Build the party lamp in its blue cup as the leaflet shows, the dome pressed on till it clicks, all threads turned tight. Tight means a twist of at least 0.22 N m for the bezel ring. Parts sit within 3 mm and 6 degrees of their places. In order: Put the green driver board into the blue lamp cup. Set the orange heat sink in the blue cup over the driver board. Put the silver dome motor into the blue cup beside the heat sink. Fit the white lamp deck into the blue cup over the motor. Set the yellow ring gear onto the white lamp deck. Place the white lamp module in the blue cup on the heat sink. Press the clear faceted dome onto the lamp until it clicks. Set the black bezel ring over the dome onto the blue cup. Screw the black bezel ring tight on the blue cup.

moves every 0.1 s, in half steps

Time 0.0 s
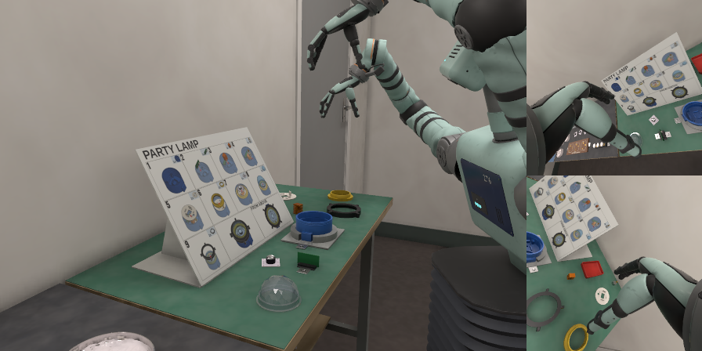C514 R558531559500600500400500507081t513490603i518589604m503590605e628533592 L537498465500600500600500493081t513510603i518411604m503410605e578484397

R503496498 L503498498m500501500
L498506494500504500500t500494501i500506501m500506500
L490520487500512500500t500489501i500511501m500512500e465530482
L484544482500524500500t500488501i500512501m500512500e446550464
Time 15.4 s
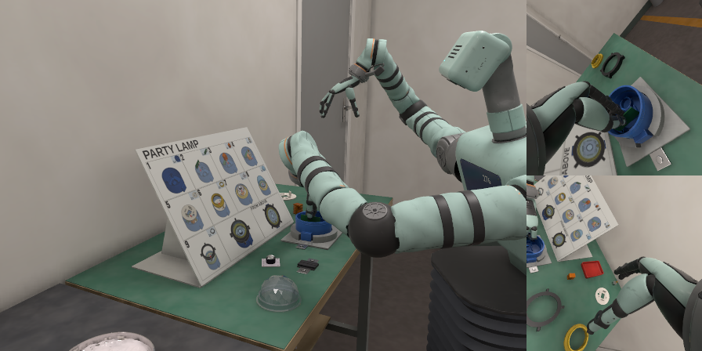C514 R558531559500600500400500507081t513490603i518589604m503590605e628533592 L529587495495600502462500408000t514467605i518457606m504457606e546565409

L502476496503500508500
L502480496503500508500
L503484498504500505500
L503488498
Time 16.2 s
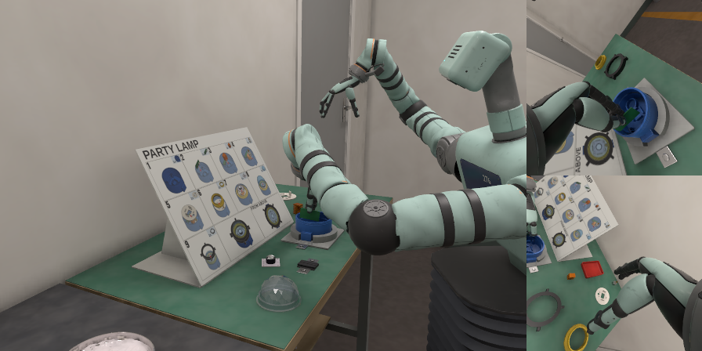C514 R558531559500600500400500507081t513490603i518589604m503590605e628533592 L529584495491600505461501408000t514467605i518457606m504457606e546564408

L500508497498512481500
L499510498498514478500
L497510500497514480500
L499512498496508485500
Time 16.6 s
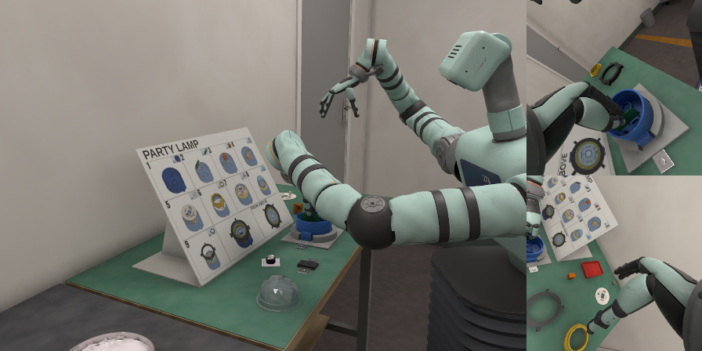C514 R558531559500600500400500507081t513490603i518589604m503590605e628533592 L529587495507600502453506412000t514467605i518457606m504457606e546563413

L502514499497502492500
L500508497498500497500
hold
hold
hold
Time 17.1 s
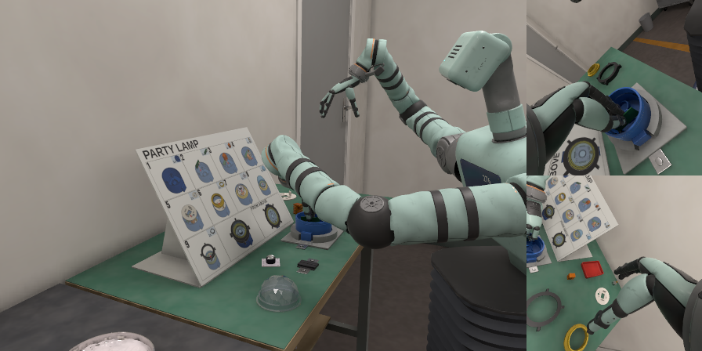C514 R558531559500600500400500507081t513490603i518589604m503590605e628533592 L528589495510599501453505412000t514467605i518457606m504457606e547564415

L503500500502498499500
L503504500
L503504498m500504498
L503504498
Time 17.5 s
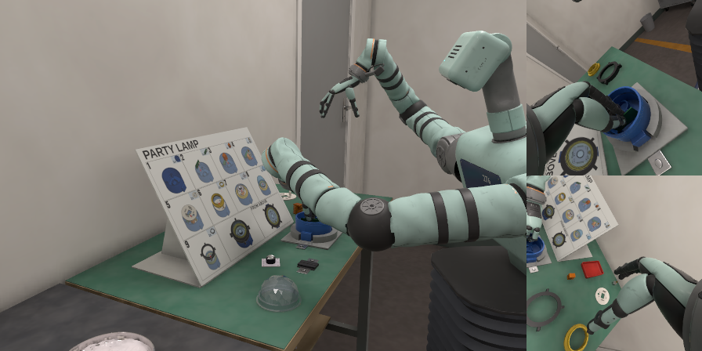C514 R558531559500600500400500507081t513490603i518589604m503590605e628533592 L529590495511599501453506412000t514467605i518457606m504457606e547565415

hold
L500502497
L499500498
L497498500
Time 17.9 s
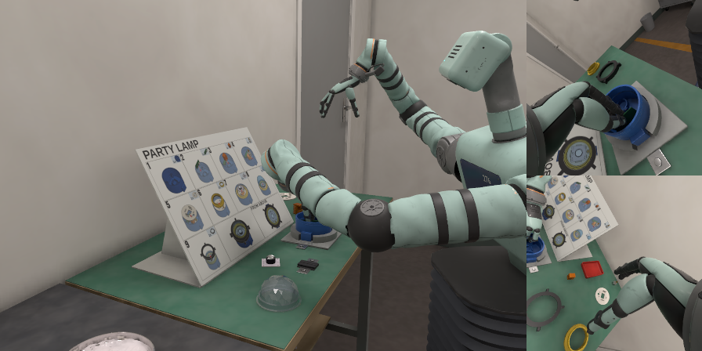C514 R558531559500600500400500507081t513490603i518589604m503590605e628533592 L528591495511599501453506412000t514467605i518457606m504457606e547565415

L500498500501500502500
L503498498502500506500
L505500496506500511500
L506502495507500512500
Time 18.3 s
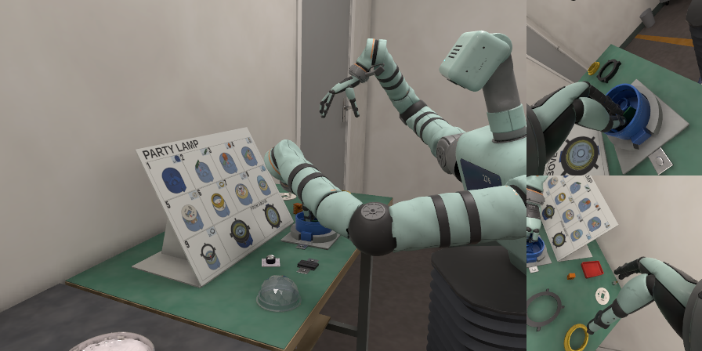C514 R558531559500600500400500507081t513490603i518589604m503590605e628533592 L528591495505600504453506412000t514467605i518457606m504457606e547566413

L506502495505500509500
L505502496504500505500
hold
L503498498
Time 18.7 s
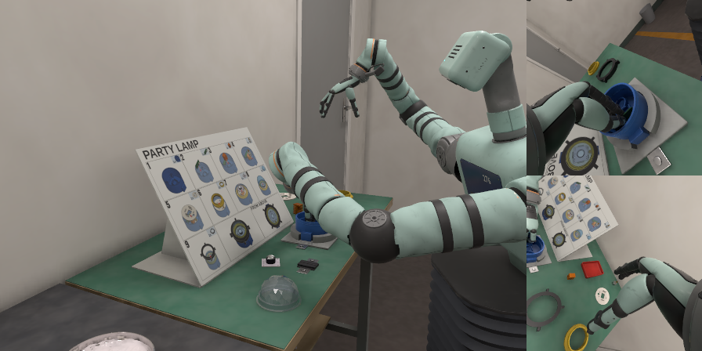C514 R558531559500600500400500507081t513490603i518589604m503590605e628533592 L529592495502600506453506412000t514467605i518457606m504457606e547569411

hold
hold
L503496500494500505500
L504498502480502513500
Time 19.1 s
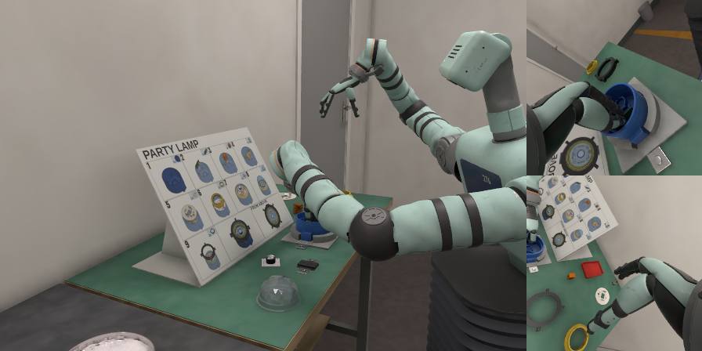C514 R558531559500600500400500507081t513490603i518589604m503590605e628533592 L529592495499600502452502412000t514467605i518457606m504457606e547568412

L504500502472500517500
L504500502470500516500
L504502502473500514500
L504504502477500513500
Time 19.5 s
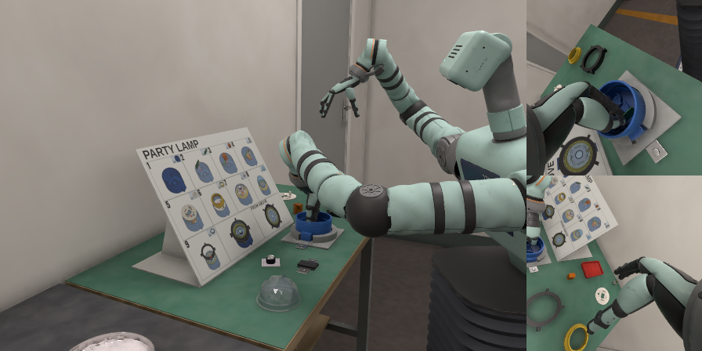C514 R558531559500600500400500507081t513490603i518589604m503590605e628533592 L529593495488597481453478414000t514467605i518457606m504457606e547560418

L504504499483500511500
L503504500489500506500
L502504499
L503504498
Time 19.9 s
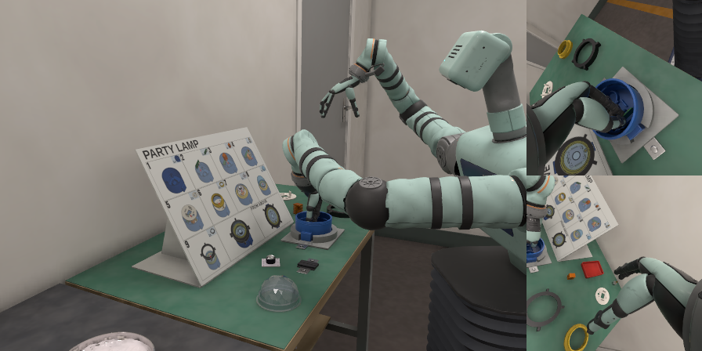C514 R558531559500600500400500507081t513490603i518589604m503590605e628533592 L529595495485595474454470416000t513468605i518458606m504457606e547558421

L503504498
hold
L502500499
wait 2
Lt500495498i499502499m500501499
L502498499t500499500i500499500m500500501
Lt500501500m500499500
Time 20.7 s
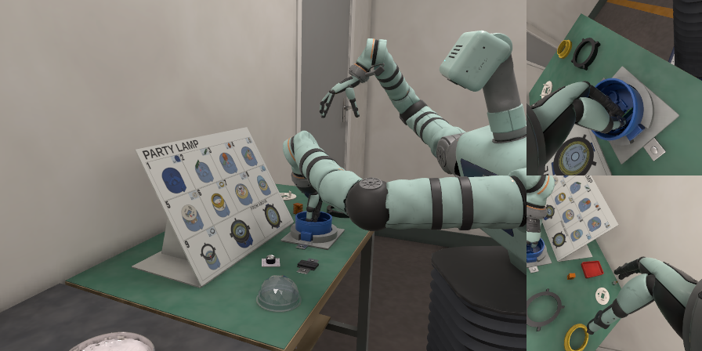C514 R558531559500600500400500507081t513490603i518589604m503590605e628533592 L529595495484595474454470416000t513469605i518458605m504458605e547558421

Lt500501500i500498500m500498500
Lt500502500i500498500m500497500
Lt500502500i500497500m500497500
L503492498t500503500i500496500m500496500
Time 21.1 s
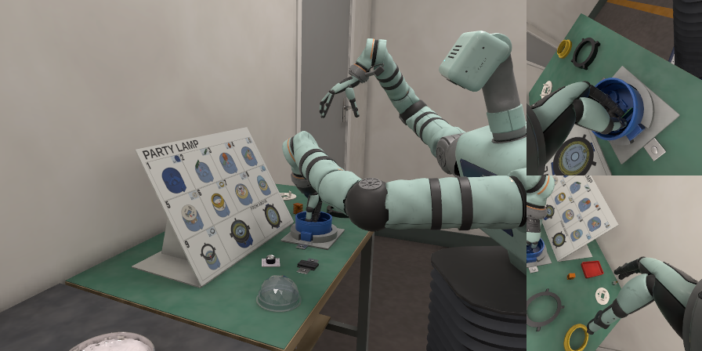C514 R558531559500600500400500507081t513490603i518589604m503590605e628533592 L529595495485595474454470416004t513471605i518455605m504455606e547558421

L503486498t500501500i500495500m500496500
L504476499t500499499m500497500
L504466502i500498500
L504460502t499498499
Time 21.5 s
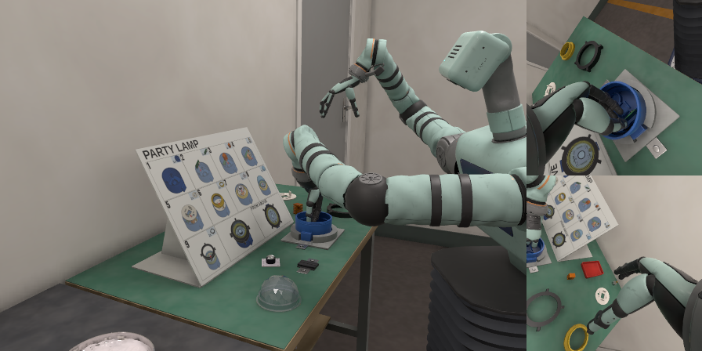C514 R558531559500600500400500507081t513490603i518589604m503590605e628533592 L529591496484595474454470416008t513471605i518451605m504451606e547555422

L505458503
L504466502
L503478500
L503488498
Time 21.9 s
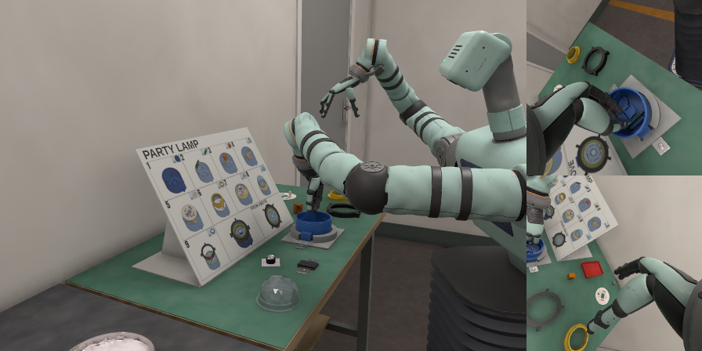C514 R558531559500600500400500507081t513490603i518589604m503590605e628533592 L530584497485595474454470416007t512471604i518451605m504451606e547551423

hold
hold
hold
R503498498
R499504498500504500500
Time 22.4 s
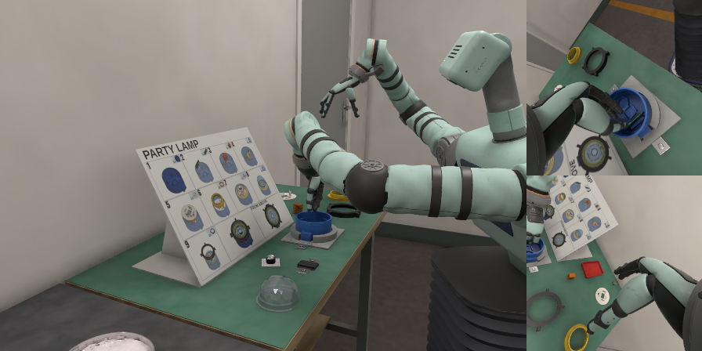C514 R558531559500600500400500507081t513490603i518589604m503590605e628533592 L530584496485595474454470416007t512471604i518451605m504451606e547551423

R492512496500508500500e493504501
R485522494499512498500e486508501
R479530493499516498500e480508501
R475532491500518500500e478510502
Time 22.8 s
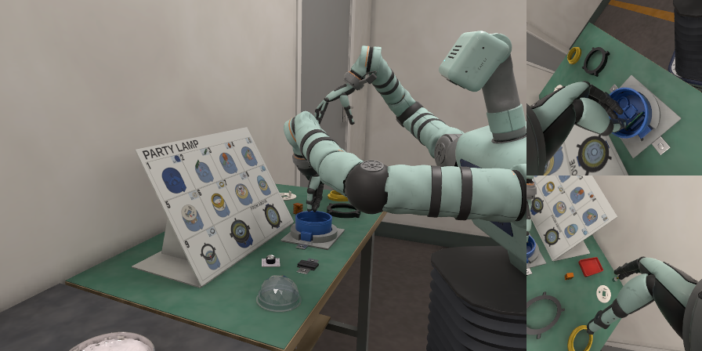C514 R554537558501600499402501518081t513490603i518589604m503590605e625534593 L530584496485595474454470416007t512471604i518451605m504451606e547551423

R476532486501516502500e474508500
R479528483501512502500e477508500
R483522485500510503500e482506499
R489514489500508503500e484506500
